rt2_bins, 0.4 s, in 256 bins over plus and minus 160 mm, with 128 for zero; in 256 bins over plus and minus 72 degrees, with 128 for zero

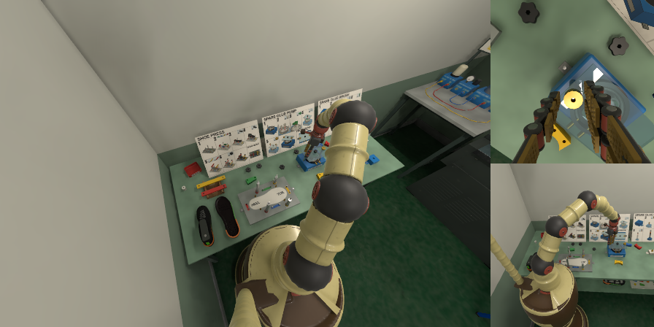R 619 -347 151, 0 0 -100, 86 -52 0, 33. Base. Camera 49 174 1014, 54 -10 -84, -18 -98 0

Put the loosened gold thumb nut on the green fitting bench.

0 128 128 128 128 127 38 191 128 128 128
